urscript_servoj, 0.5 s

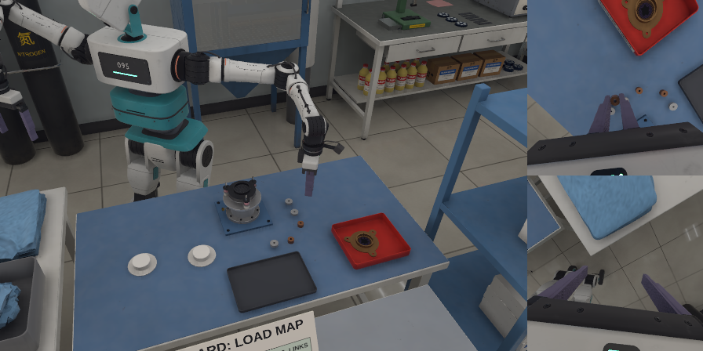R joints -26 130 23 115 -60 68 -144, 395 -321 227, 0 0 -100, 0 -100 0, 128. L joints 102 114 -105 82 86 -85 -113, 188 705 102, 0 0 -100, 99 15 0, 20. Torso joints 388. Base. Camera 1271 948 1068, -72 -27 -63, -35 94 0
servoj([-0.4620, 2.2622, 0.4017, 2.0074, -1.0556, 1.1931, -2.5064]) # right
rq_move(0) # right
servoj([1.7720, 1.9977, -1.8240, 1.4355, 1.4964, -1.4856, -1.9662]) # left
rq_move(215) # left
set_torso([0.388])
set_base([0.000, 0.000, 0.0000])

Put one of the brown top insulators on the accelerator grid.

servoj([1.7649, 2.0092, -1.5844, 1.7113, 1.5120, -1.7437, -1.7202]) # left
rq_move(254) # left
set_base([0.000, 0.000, -0.0003])
